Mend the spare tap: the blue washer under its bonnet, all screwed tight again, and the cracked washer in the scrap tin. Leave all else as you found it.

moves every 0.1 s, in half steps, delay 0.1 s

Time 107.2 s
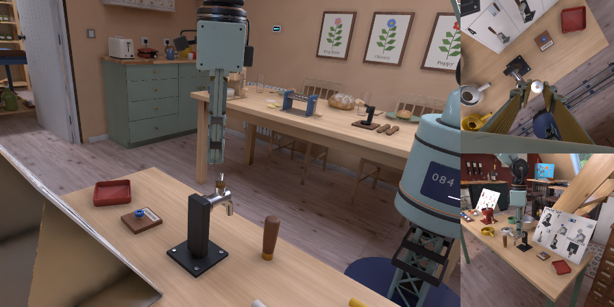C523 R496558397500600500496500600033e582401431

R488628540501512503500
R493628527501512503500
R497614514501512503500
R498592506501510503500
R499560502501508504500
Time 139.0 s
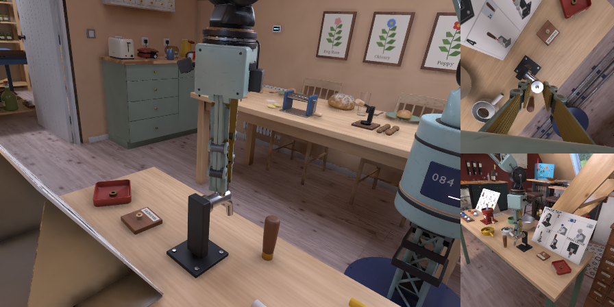C523 R500566383500600500529500596033e581406422

R500500500500588500500
R500500500500586500500
R500500500500586500500
R500500500500586500500
R500500500500586500500
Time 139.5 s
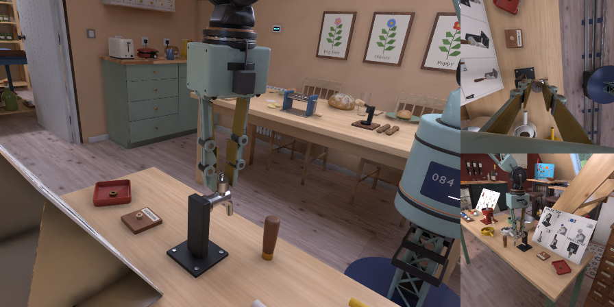C523 R500566383500600500588500547033e581406422

R500500500500586500500
R500500500500588500500
R500500500500588500500
R500500500500586500500
R500500500500586500500
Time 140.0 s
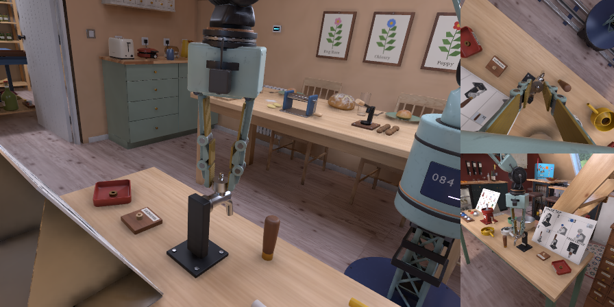C523 R500566383500600500596500471033e581406422

R500500500500586500500
R500500500500586500500
R500500500500588500500
R500500500500588500500
R500500500500586500500
